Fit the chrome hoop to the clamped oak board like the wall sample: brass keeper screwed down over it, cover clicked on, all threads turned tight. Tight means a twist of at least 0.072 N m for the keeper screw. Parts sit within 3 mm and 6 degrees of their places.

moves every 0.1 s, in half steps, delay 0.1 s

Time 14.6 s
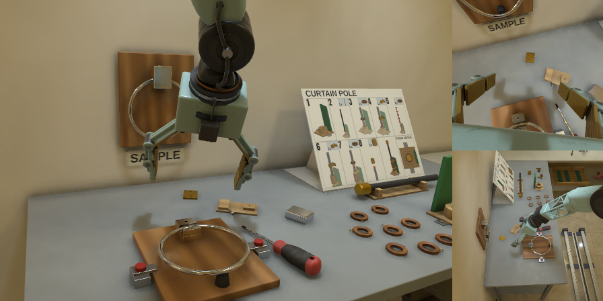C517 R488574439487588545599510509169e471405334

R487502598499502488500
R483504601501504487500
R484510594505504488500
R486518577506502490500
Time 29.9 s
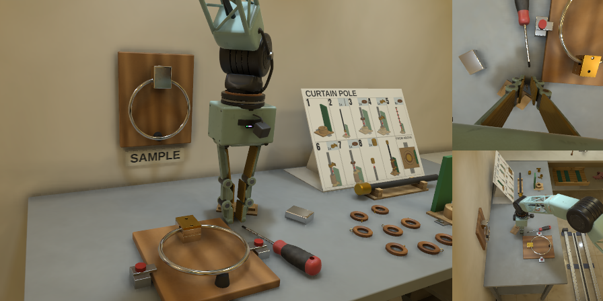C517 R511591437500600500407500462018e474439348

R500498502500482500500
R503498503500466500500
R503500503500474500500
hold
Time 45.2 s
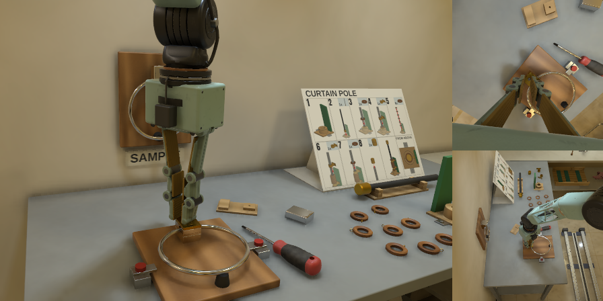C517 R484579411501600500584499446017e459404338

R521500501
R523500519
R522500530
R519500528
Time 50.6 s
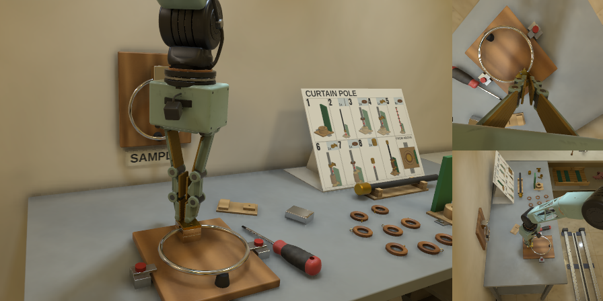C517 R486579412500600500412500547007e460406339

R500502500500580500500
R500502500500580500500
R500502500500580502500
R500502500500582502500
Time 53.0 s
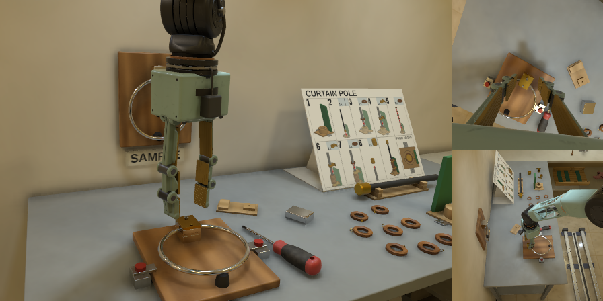C517 R486574412500600500568500573063e460403337

R590478542504502517500
R609498552506502525500
R618512554511500530500
R616514554518498531500
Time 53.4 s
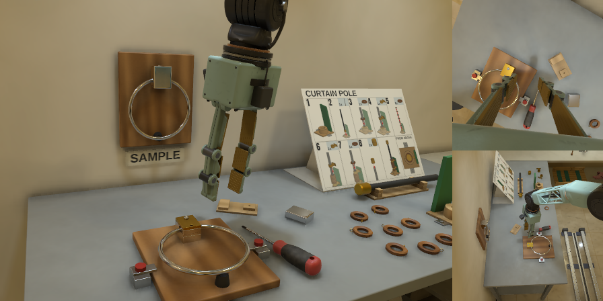C517 R507569422487599503569507572063e474410335

R612514553524494529500
R607514552527492528500
R602514549533492525500
R600516550535494518500
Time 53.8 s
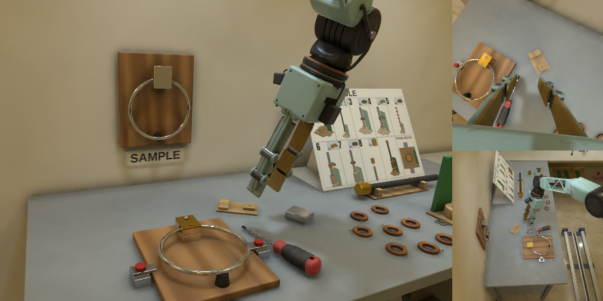C517 R529571433466593514563512577063e497435334

R591520544532494513500
R577526539529496508500
R552532527522498505500
R526532514
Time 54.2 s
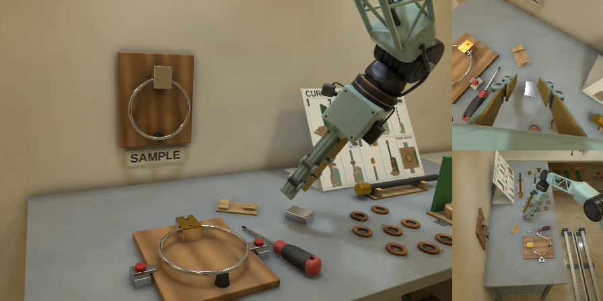C517 R547575442457586527558503581063e513462331

R510524508
hold
hold
R500500502
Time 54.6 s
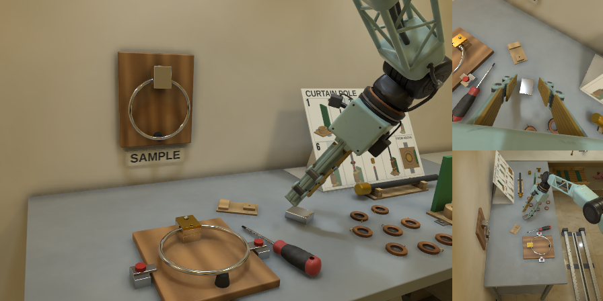C517 R549579443457585531558501581063e515471330

hold
hold
hold
R500514500
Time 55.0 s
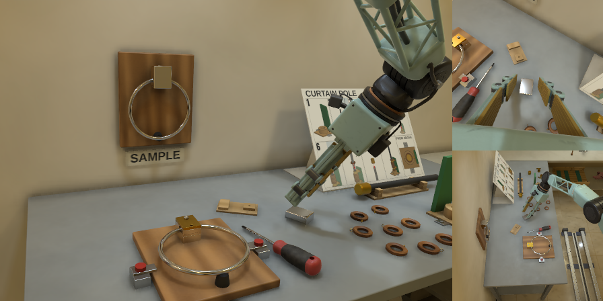C517 R549579443457585531559500581063e515470330

R500528502
R500534502
R498530500
R500524500
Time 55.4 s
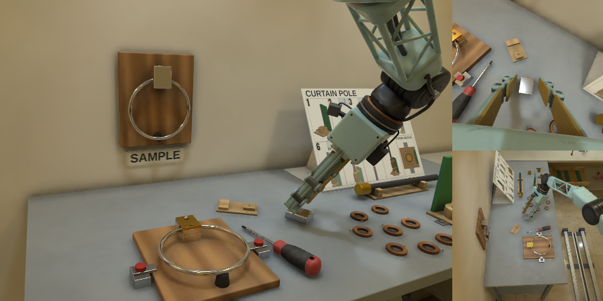C517 R549584443457585531559500581063e515474330

R500518502
R502510500
R500506500
R500504500
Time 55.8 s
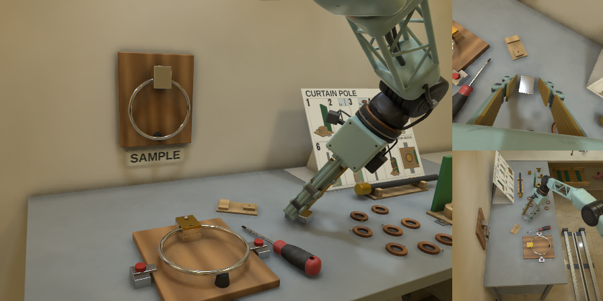C517 R549588443457585531559500581063e516477330

hold
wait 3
R500500500500500500468
hold
hold
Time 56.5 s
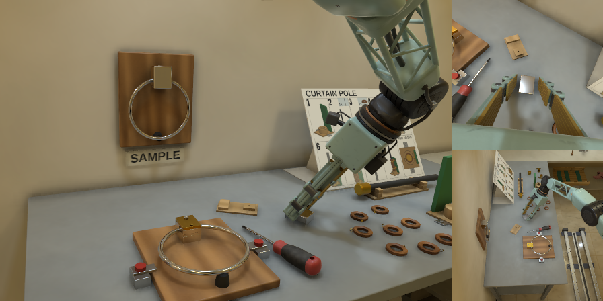C517 R549588443457585531559500581063e516477330

hold
hold
hold
R500490500
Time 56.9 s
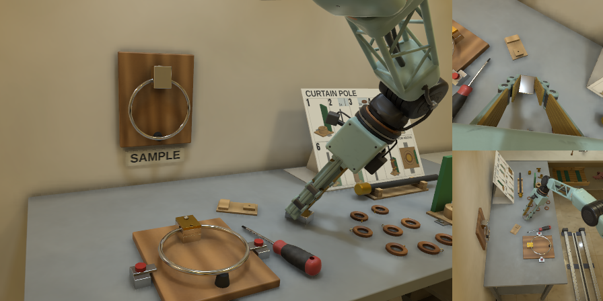C517 R549588443457585531559500581042e516477330

R500472500500502500500
R496448499502504501500
R488428493505506505500
R474428486508510508500
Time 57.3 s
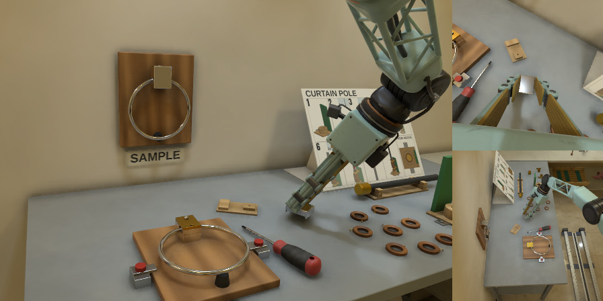C517 R549582444457584533560500580042e516470330

R455444476507512511500
R441460469503514512500
R431474463501516512500
R424484459500518510500
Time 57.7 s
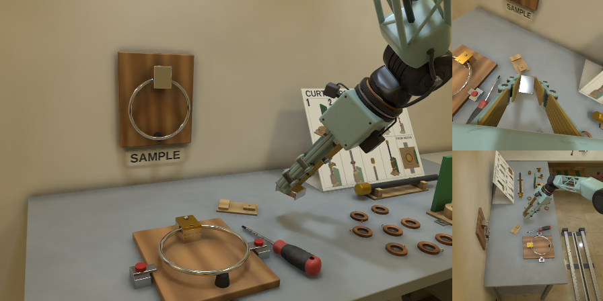C517 R540571439455579543568499573042e514443325

R416496459500520508500
R411500456497520505500
R408500452494522501500
R403500449491522498500
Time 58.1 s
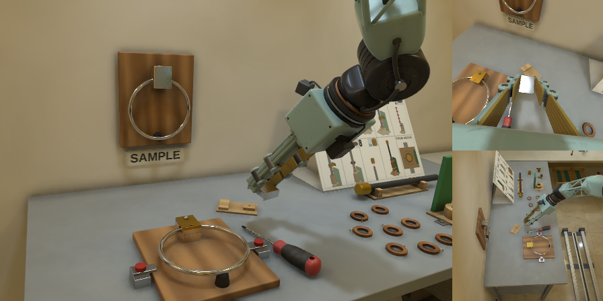C517 R526569431458575551578501562042e507421321

R397500447486520493500
R396502445484516492500
R397502449483510490500
R411508456484506494500
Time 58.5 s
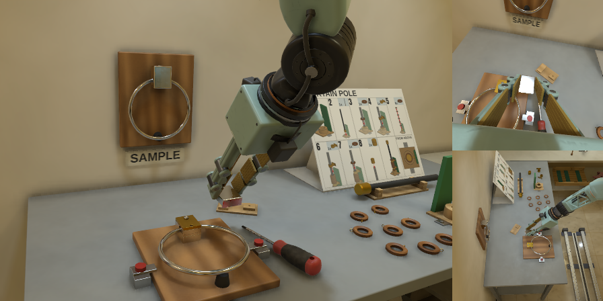C517 R503569418472579554589500546042e492402320

R428518466485502496500
R456524480
R478526493
R496518499
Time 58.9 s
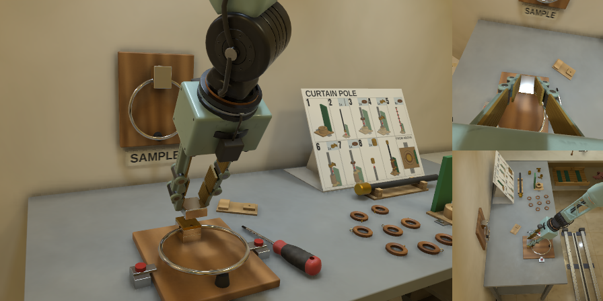C517 R488572410478585549591499542042e480395322

hold
R500502500
hold
hold
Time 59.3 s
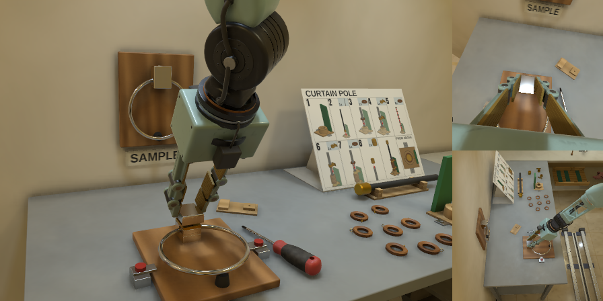C517 R487574409477585548590500543042e481397323

hold
hold
R498502500
R498504500
R498508500
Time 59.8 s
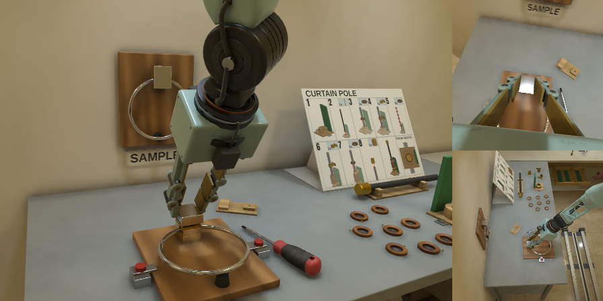C517 R487575409477585548590500543042e481397323

R500508500
R502506500
R501502498
R501502498
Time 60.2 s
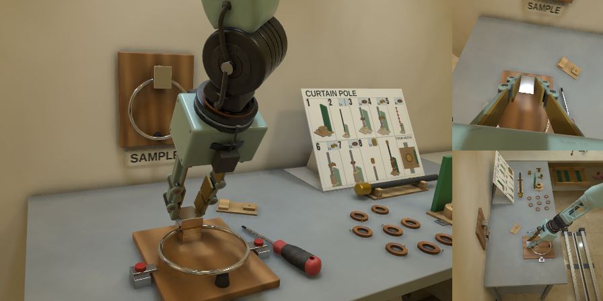C517 R487576409477585548590500543042e481398324

R501504496
R500506500
R500506502
R500504502
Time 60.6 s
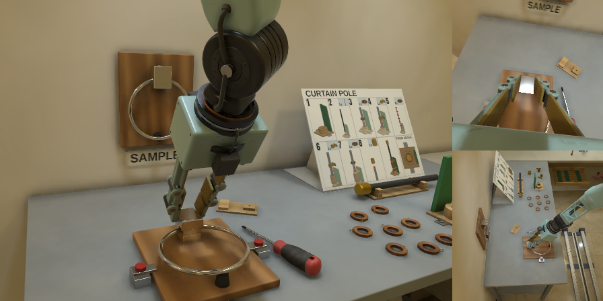C517 R487577409477585548590500543042e482399324

R502504501
R505504503
hold
R500502502
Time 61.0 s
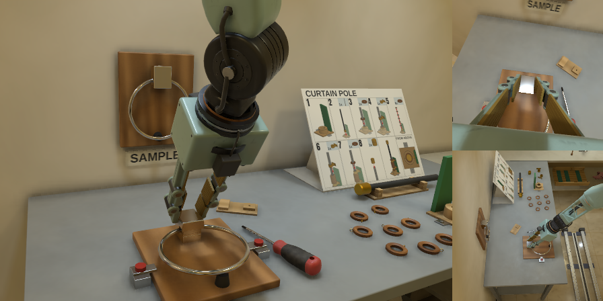C517 R488577409477585548590500544042e482399324

R498502500
hold
hold
hold
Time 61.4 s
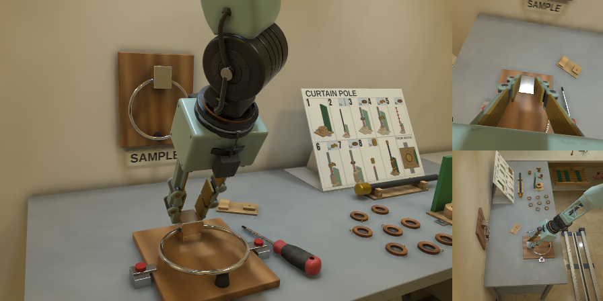C517 R487578409477585548590500543042e482399325

hold
hold
R500504500
R500508502
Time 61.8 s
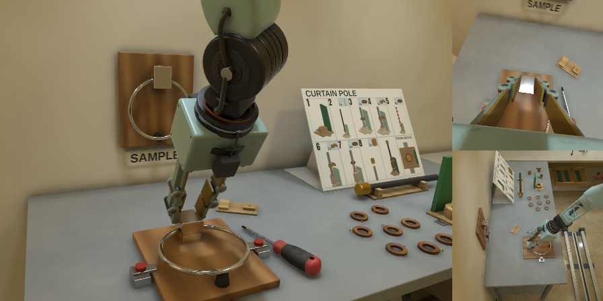C517 R487578409477585548590500543042e482399325

R500510502
R500514502
R500516500
R500518500
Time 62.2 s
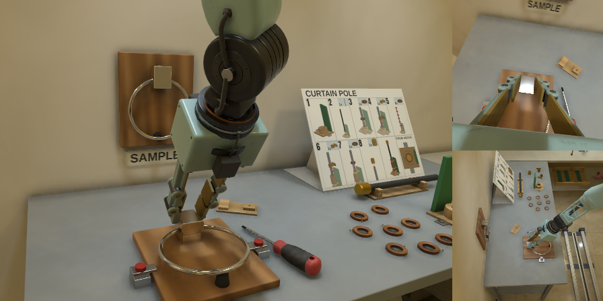C517 R487578409477584548590500543042e482400325

hold
R499516502
R499512502
R499506502
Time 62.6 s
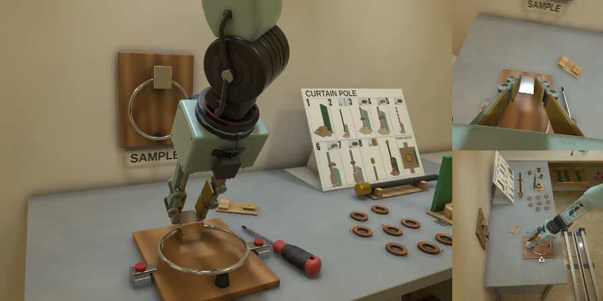C517 R487578409477584548590500543042e482400325

R500502502
R500498502
R500496502
hold
hold
R500498502500500500517
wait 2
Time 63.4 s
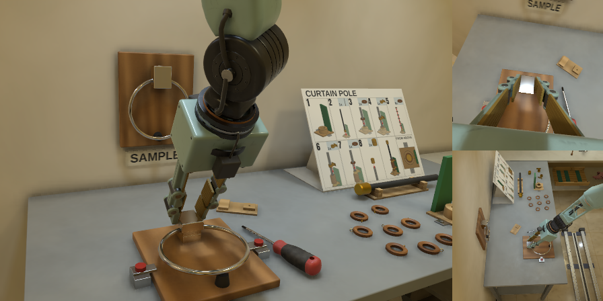C517 R487578409477585548590500543042e482400325

hold
hold
R500496500
R500476500
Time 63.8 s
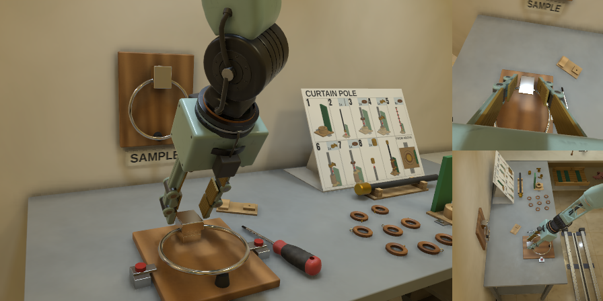C517 R487578409477585548590500543059e482400325

R501450496
R506428482
R513420468
R519418460
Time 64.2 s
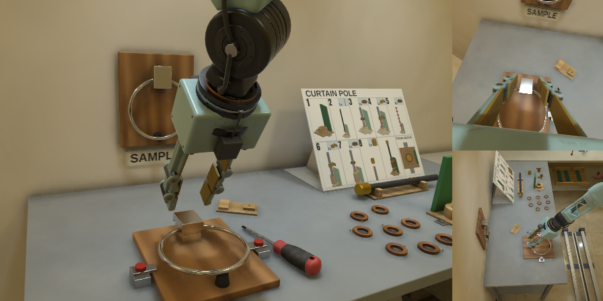C517 R488568408477585548590500543059e480392320

R521424458
R514442464
R510460475
R505482486
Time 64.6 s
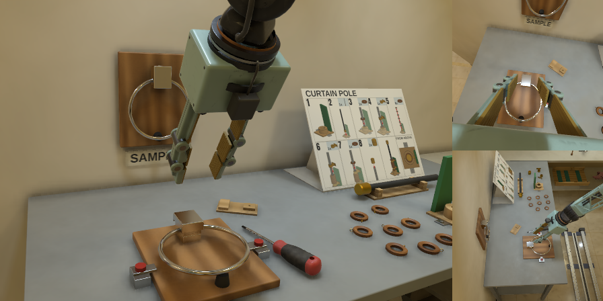C517 R492552400478584549590499543059e479379309

R501496496498498500500
hold
hold
hold
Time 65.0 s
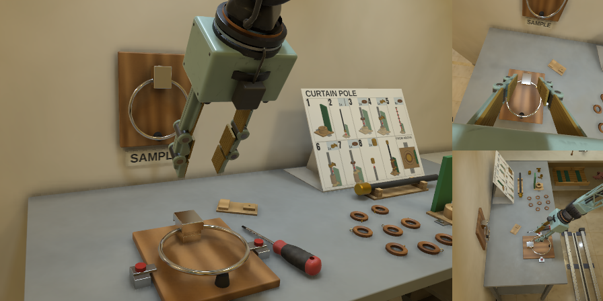C517 R493550398477585548590500544059e479377307

hold
hold
hold
hold
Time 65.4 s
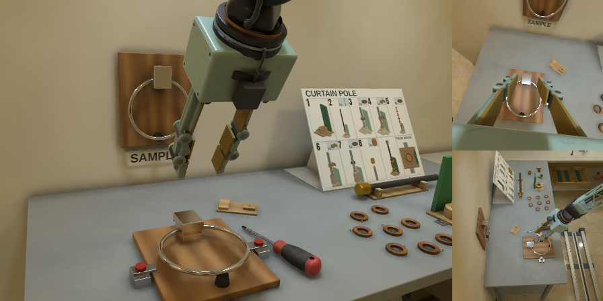C517 R493550398477585548590500544059e479377307

hold
hold
hold
hold
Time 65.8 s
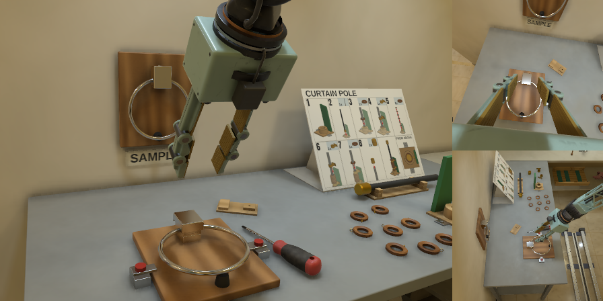C517 R493550398477585548590500544059e479377307

done
